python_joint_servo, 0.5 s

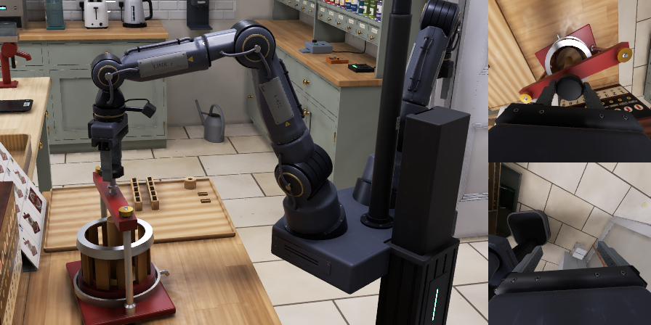R joints 51 -5 -13 90 -10 76 -63, 182 -567 1166, 0 0 -100, 0 -100 0, 110. L joints 10 12 -53 75 -1 80 159, 277 596 1171, 0 1 -100, -64 77 1, 53. Torso joints 589. Base. Camera -883 1291 1704, 68 -64 -36, -68 -73 3
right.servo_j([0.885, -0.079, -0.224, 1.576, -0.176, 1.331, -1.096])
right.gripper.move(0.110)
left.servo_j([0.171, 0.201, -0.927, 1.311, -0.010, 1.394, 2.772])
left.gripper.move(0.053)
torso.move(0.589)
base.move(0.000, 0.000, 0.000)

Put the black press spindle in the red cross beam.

right.servo_j([0.885, -0.079, -0.224, 1.575, -0.176, 1.332, -1.096])
left.servo_j([0.210, 0.197, -0.876, 1.302, -0.025, 1.408, 2.460])
left.gripper.move(0.043)
